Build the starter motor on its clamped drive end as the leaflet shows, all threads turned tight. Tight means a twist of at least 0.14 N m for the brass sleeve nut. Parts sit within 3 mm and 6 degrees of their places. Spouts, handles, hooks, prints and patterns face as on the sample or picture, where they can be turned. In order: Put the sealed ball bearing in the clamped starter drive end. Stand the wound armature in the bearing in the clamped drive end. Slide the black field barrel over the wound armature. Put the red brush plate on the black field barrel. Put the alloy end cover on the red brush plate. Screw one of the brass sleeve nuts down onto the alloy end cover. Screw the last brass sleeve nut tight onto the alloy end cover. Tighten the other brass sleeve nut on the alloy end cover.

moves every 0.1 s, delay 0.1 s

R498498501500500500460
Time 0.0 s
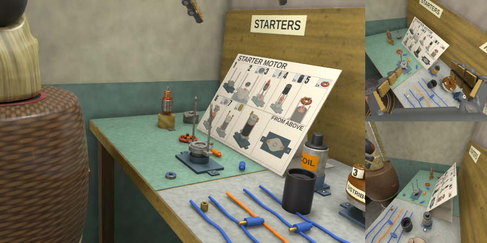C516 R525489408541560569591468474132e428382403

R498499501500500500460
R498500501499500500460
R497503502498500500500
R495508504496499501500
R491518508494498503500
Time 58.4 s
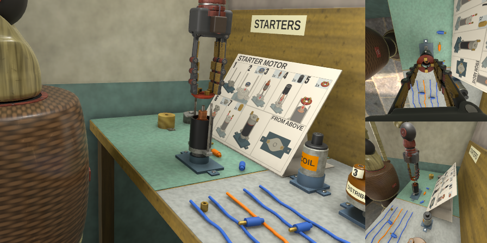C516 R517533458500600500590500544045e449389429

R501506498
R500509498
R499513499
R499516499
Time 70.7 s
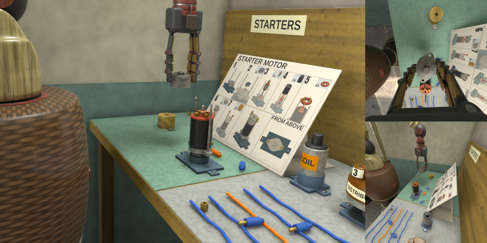C516 R503529484500600501585500553056e443388437

R521490451499488500500
R521494455499489500500
R521499460499490500500
R518503469499492499500
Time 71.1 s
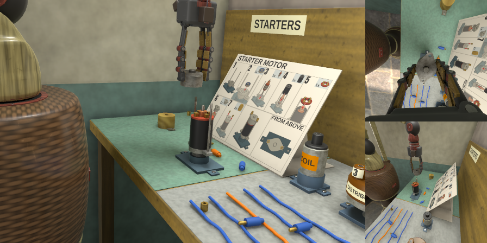C516 R512527466499600501575500566056e443387429

R515506477499494499500
R509507485
R505507491500498500500
R502506496
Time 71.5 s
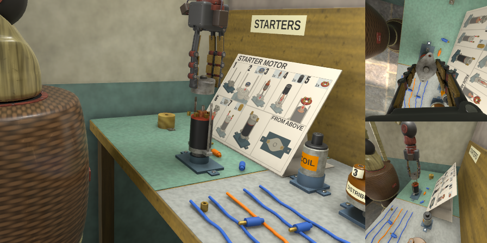C516 R516531459500600500571500570056e447389428

R501504498
hold
hold
hold
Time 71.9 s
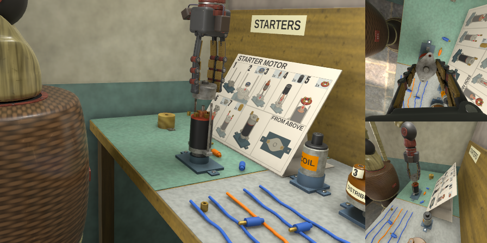C516 R517532459500600500571500570056e448389429

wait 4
R499499498
hold
R499500498500500499500
R500502499
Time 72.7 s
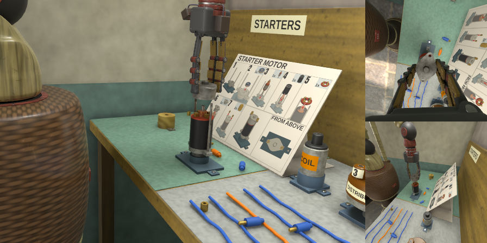C516 R517532459500600500571500570056e448389429

R499505499
R499508499
R499512499
R499514499
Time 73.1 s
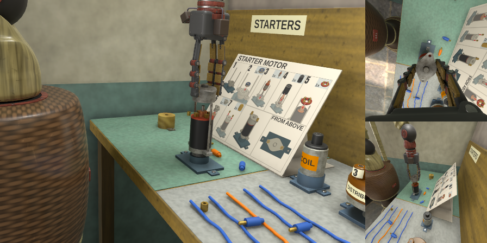C516 R517536459501600500571499570056e450391430

R499513499
R499511498
R499508498500500499500
R499507499
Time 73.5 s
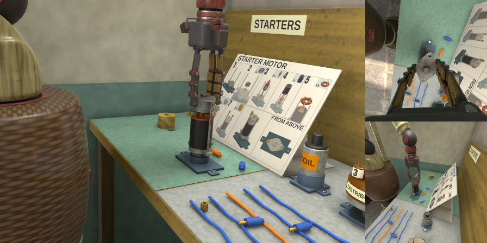C516 R517542459501600500571499570056e454393431

R499506499
R500506499
R500504499
hold
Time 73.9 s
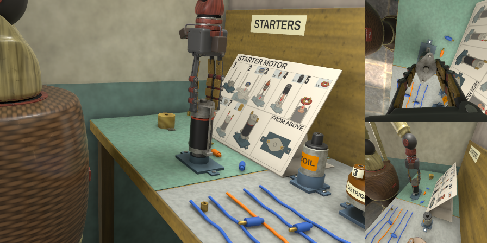C516 R517545459501600500571499570056e455394432

R499499498
hold
hold
R499499499500499500516
hold
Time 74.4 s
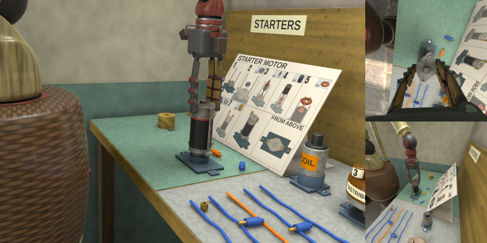C516 R517544459501600500571499571056e455394432

R499499499500500500500
hold
hold
hold
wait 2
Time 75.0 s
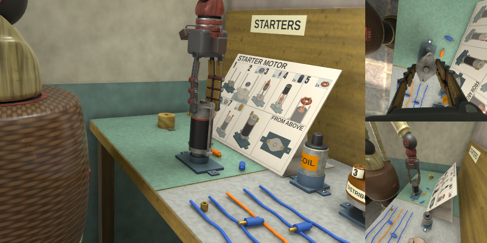C516 R517545459501600500571499571057e455394432

hold
hold
hold
hold
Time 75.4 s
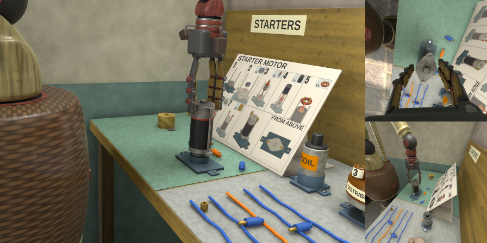C516 R517545459501600500571499571072e455394432

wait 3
R500496499
R499492499
R499486498
R499478497500499500500
R500472495500497500500
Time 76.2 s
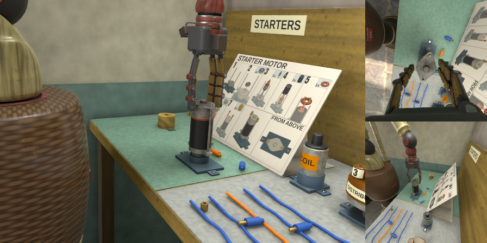C516 R516540458501600500571499571072e452392431

R500471490500491500500
R499475483500485500460
R500484475500477501500
R500493467500470501500
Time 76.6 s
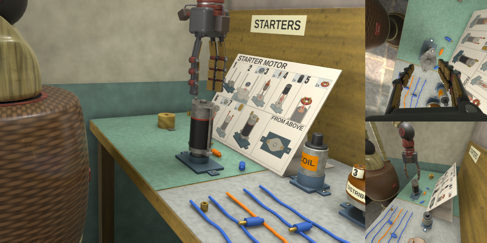C516 R516531454502600500559499581072e445388426

R500503460500463501500
R499510456500459500500
R499514455500457500500
R499516455499456500500
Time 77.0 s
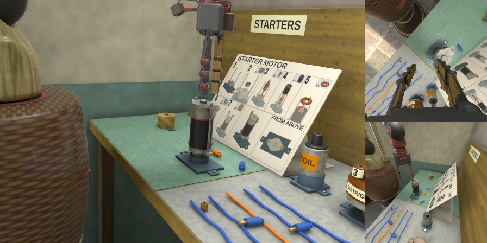C516 R517534436500600501502499600048e446388420

R499518456499456499500
R499520457499456499500
R498522458499456500500
R498523459499456500500
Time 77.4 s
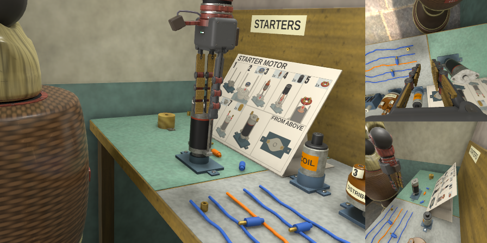C516 R517541420500600501450499587032e452391414

R499525461499457500500
R499526464500459499500
R499527469499465499500
R499527475499472499500
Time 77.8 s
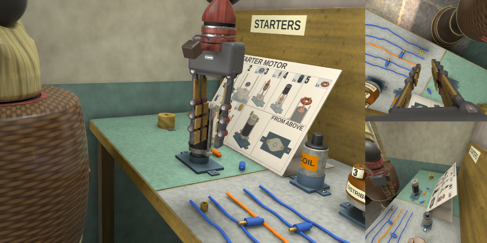C516 R517553403500600501408499540032e460396408

R499525483499480500500
R498522490499487500500
R498516496
R499510499499498499500
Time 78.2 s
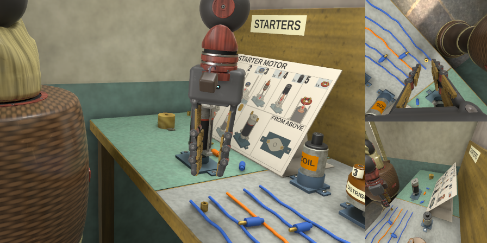C516 R517562398499600501402499520032e468402404

R499505500
hold
hold
hold
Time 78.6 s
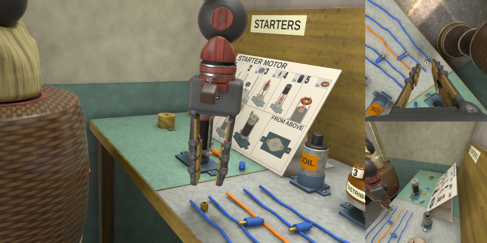C516 R517564397500600500402500520032e469403404

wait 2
R498499501
R498499502
hold
R498498502
